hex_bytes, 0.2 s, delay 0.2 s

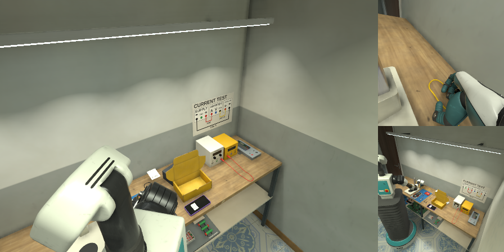R -619 984 716, -11 96 -25, -91 0 41, 12, tips 18 28 107, 17 67 108, 6 43 74, -10 40 66, -21 39 60. Base. Camera 999, -2 50 87, 100 4 0

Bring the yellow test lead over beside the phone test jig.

7EF7FE82D800800800DF2800800800800800800800800800800800800800800800800800800
